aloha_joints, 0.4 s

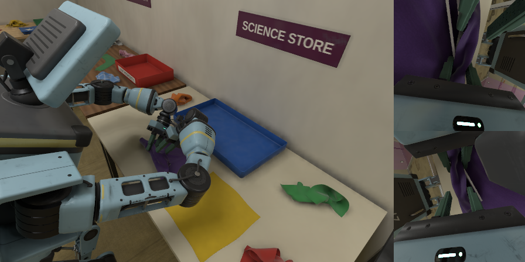R joints 101 20 -73 75 112 -96 -22, 477 -39 69, -56 38 -73, 77 -9 -63, 37. L joints 107 13 -92 62 126 -98 -39, 464 31 34, -70 -26 -66, -70 7 71, 28. Torso joints 361. Base. Camera 125 -643 714, 53 58 -62, 75 -66 2
[1.861, 0.225, -1.598, 1.080, 2.193, -1.702, -0.676, 0.26, 1.756, 0.350, -1.277, 1.301, 1.961, -1.681, -0.380, 0.34, 0.361, 0.000, 0.000, 0.000]

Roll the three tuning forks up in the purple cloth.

[1.861, 0.226, -1.597, 1.080, 2.195, -1.703, -0.677, 0.21, 1.786, 0.442, -1.284, 1.589, 1.783, -1.547, -0.274, 0.34, 0.361, 0.000, 0.000, 0.000]
